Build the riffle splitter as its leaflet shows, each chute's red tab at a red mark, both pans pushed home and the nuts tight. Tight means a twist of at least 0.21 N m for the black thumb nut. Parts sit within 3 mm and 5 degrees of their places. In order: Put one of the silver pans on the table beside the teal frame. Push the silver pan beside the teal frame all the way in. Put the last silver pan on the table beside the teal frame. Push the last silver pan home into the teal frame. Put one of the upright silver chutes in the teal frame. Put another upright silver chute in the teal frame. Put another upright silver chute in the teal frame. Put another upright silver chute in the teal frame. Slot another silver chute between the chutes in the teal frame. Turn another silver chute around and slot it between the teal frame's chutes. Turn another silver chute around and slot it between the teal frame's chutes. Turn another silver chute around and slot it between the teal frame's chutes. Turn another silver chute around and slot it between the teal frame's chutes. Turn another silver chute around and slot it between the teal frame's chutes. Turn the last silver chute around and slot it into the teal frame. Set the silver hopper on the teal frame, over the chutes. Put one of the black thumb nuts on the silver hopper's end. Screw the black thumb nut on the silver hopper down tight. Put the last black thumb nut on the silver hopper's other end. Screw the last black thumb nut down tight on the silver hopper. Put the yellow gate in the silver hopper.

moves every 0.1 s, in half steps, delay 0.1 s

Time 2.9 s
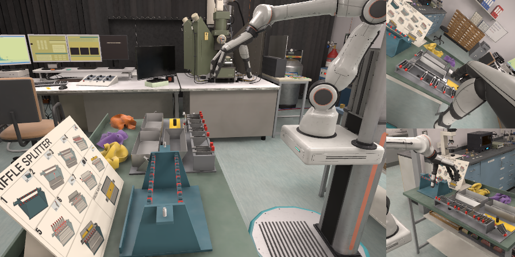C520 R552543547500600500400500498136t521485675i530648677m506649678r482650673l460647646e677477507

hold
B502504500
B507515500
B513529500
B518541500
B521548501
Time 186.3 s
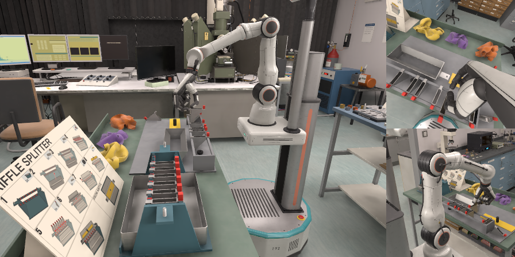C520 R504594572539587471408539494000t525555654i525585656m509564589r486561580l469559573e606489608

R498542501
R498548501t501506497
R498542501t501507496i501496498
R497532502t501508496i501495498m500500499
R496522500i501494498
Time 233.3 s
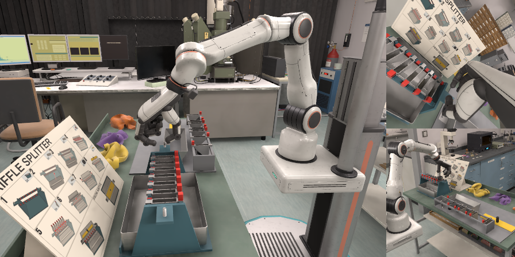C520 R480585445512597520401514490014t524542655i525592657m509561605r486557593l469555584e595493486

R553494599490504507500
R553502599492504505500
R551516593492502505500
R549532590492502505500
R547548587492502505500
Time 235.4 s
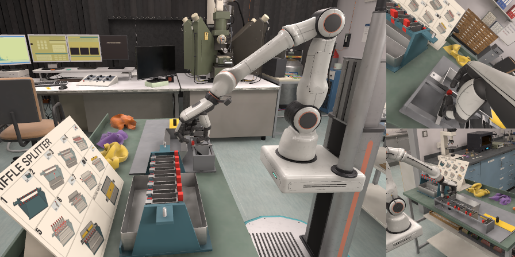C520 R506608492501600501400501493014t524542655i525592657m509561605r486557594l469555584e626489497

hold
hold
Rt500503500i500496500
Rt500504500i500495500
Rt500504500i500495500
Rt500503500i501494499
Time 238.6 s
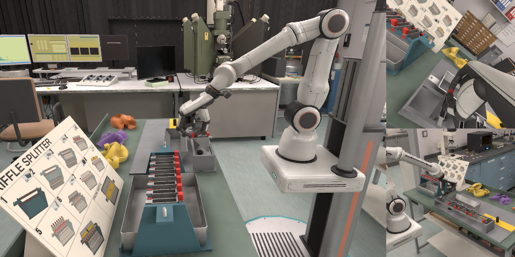C520 R505598492500600501400500492000t525551654i526579657m509564589r486560580l469559573e631490497

R488412460497500499500
R484412446
R484416439496498498500
R483422433493498497500
R480434425
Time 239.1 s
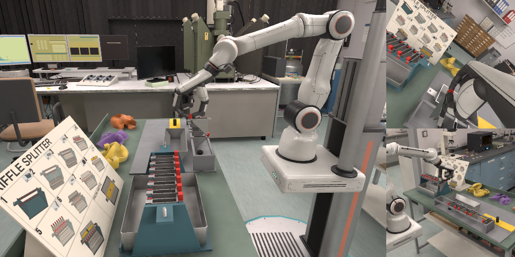C520 R502575480500600499400500493000t525551654i526579657m509564589r486560580l469559573e636491499

R477448417494498499500
R476460408493498500500
R476472404493498500500
R475482402492500498500
R475490399492500498500
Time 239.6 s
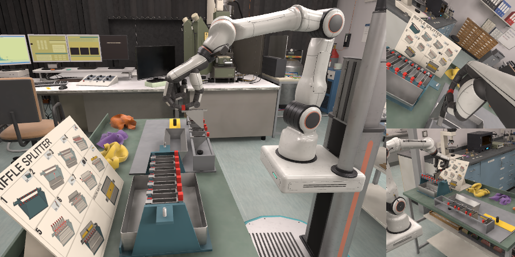C520 R495562457501600495400500492000t525551654i526579657m509564589r486560580l469559573e626489500

R474496400493498500500
R475500399493498500500
R476500401491500501500
R475500402492500503500
R475502402491498501500
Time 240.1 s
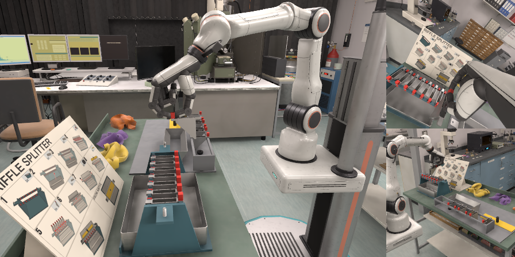C520 R488561429502599490400501492000t525551654i526579657m509564589r486560580l469559573e610489493

R475508402491498501500
R474512405491500501500
R476516404493500500500
R477524405494498502500
R477532410492498503500
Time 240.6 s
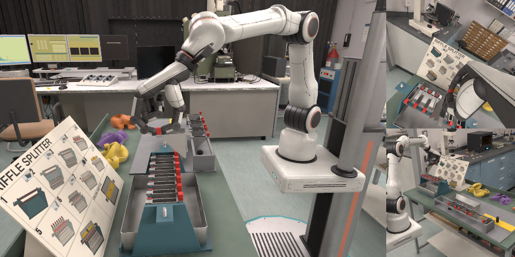C520 R481563401503599485400502491000t525551654i526579657m509564589r486560580l469559573e595494480

R479538420491500501500
R483538437
R491536460
R496530486
R500514500
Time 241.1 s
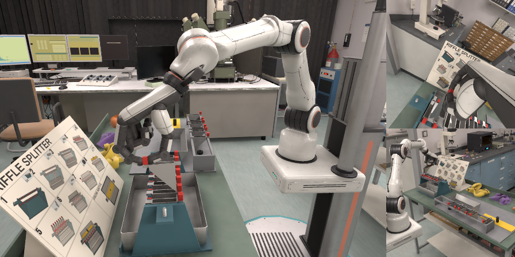C520 R476574381503598482400502490000t525551654i526579657m509564589r486560580l469559573e585501468

hold
R502498503
hold
hold
hold
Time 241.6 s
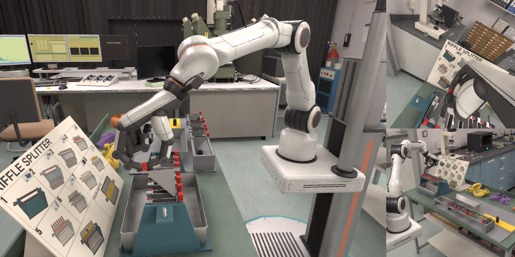C520 R475576381503598481400501490000t525551654i526579657m509564589r486560580l469559573e585501468

R502496503
R503494505
hold
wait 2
R502498506498504501500
R502500511499506503500
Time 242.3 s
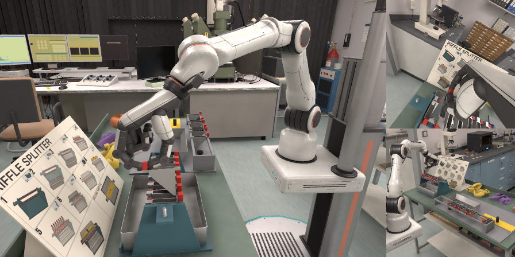C520 R476576381503598481400501490000t525551654i526579657m509564589r486560580l469559573e585501468

R503502512
R504504509500502500500
R501506509
R500504507
R500504504503500501500
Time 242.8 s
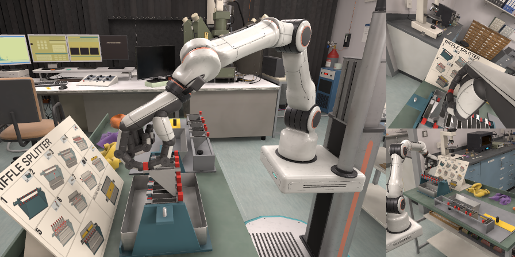C520 R476577383501598481400500494000t525551654i526579657m509564589r486560580l469559573e586500469

R503504501
R504504495508500502500
R503504491516500502500
R503504486516500502500
R503504491511500502500
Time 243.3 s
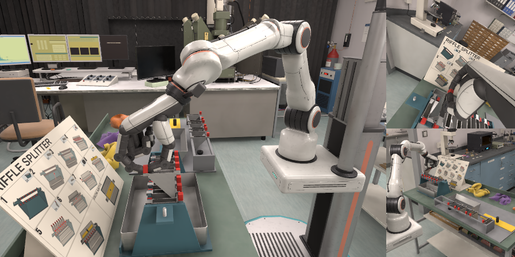C520 R476579382500599487400499494000t525551654i526579657m509564589r486560580l469559573e585502467

R504500495506500501500
hold
hold
hold
R502502499506498501500
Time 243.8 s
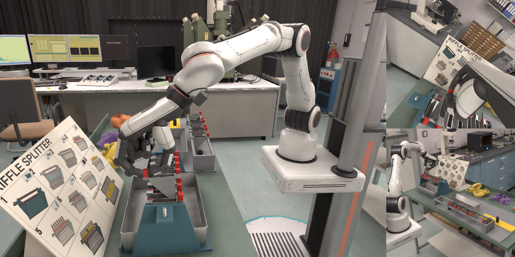C520 R476580381500600493400499494000t525551654i526579657m509564589r486560580l469559573e584503464

R503512493513498501500
R505528490513500501500
R506538491511500502500t502509496i501492497r500501499
R507534496
R507530500503500501500
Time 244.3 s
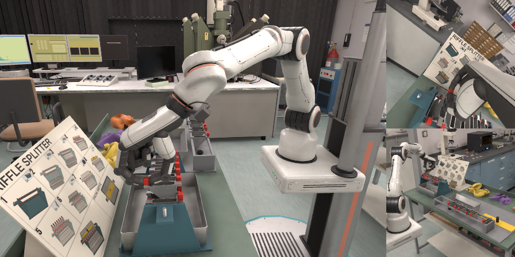C520 R476586379499600501400499493000t525551654i526579657m509564589r486560580l469559573e582506459

R507522503
R507518503
R504514502
R504510502
R502506503
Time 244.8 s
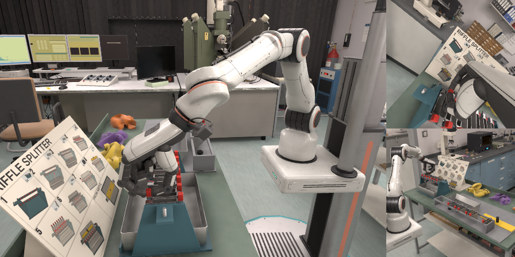C520 R477593379498600503400499493000t525551654i526579657m509564589r486561579l469559572e581507458

hold
hold
Rt501504498i501496498
Rt500500501i500499500
Rt500499500i500501500
Rt500498500i500502500
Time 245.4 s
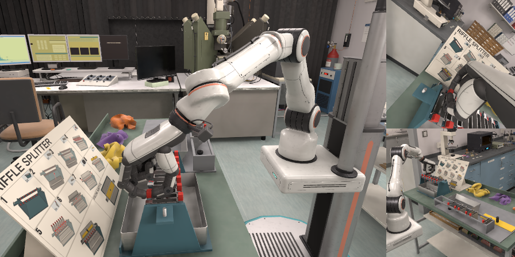C520 R477593379498600503400498493000t525550654i526579657m509564589r486561579l469559572e581507458

Rt500498500i500502500
Rt500497500i499503500
Rt500490502i498510499m500499506r500500504l500500503
Rt500489502i499508499m500499508r500498505l500499505
Rt500490503m500500508r500497510l501496506
Rt500493501m500500508l501498506
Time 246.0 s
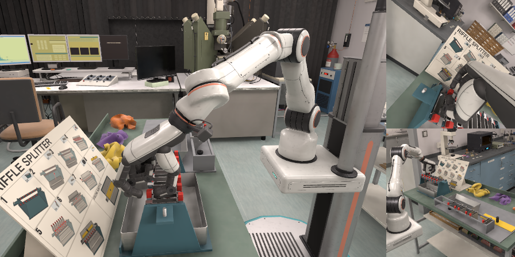C520 R477593379498600503400499493013t524542654i525590656m509563596r486559584l469558576e581507458

R504492502t500494501m500498506r500501505l500500504
R504478502t500496501m500499505r500500503l500501504
R505466508500504500500i500501500r500500503
R509468521500512500500t500504500m500500502r500499502
R511474536500522500500t500506499m500500501l501499501
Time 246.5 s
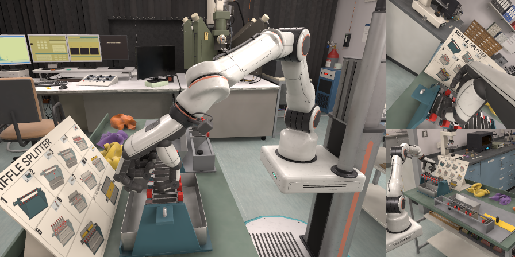C520 R478589380499600503400499496019t524536655i525591656m509562604r486558593l469557583e582507459

R516482547500530500500
R521484558500536500500l501499501
R523484561500536500500t500501500
R523486569502536499500
R527490578503538498500
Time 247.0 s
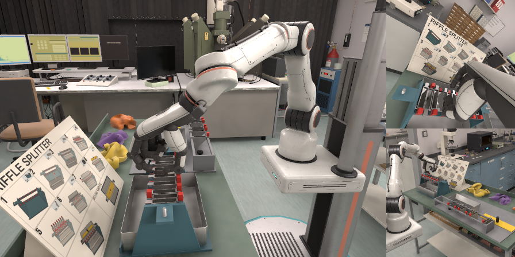C520 R482584394499600501403499525013t525542654i525591657m509562605r486557593l470555585e587502463

R525490575503538498500
R520492561502536499500
R517496548502536499500
R516498547503538498500
R517498548503538498500
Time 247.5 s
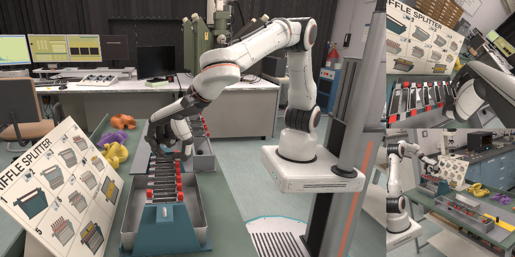C520 R488583411500600501418499557013t525542654i525591657m509562605r486557593l470555585e590499468

R517498551503536498500
R518498553502536499500
R519498555502538499500
R520498556502538499500
R519500559502538499500
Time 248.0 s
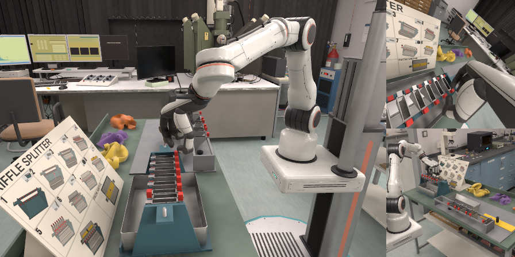C520 R493582424500600501443499582013t525542654i525591657m509562605r486557593l470555585e590499469

R520500561502538496500
R521498558502536496500
R519498559502536499500
R520498561502538499500
R519500559502538499500
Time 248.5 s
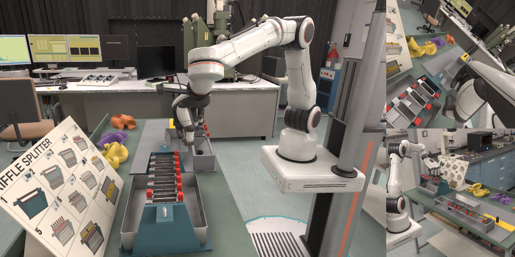C520 R498582440501600501474499597013t525542654i525591657m509562605r486557593l470555585e589498473

R520500556502538499500
R521500558501538497500
R520498561501538497500
R520498561502536499500
R520498561502536499500
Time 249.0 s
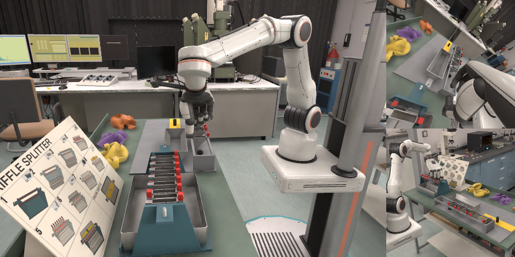C520 R503582455502600500509500600013t525542654i525591657m509562605r486557593l470555585e589497477

R519500559501538497500
R519500559501538497500
R521500558502536499500
R521500558502536499500
R520500556501538497500
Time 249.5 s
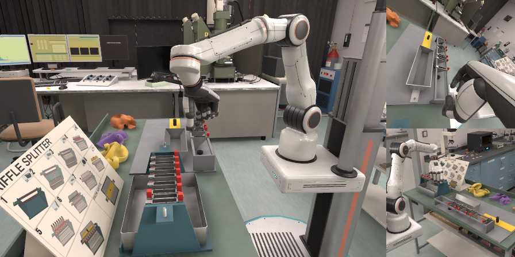C520 R509582470502600500543500590013t525542654i525591657m509562605r486557593l470555585e589495482

R519502555501538497500
R517504551502538499500
R517506548502536499500
R516506547500536500500
R518506546500536500500
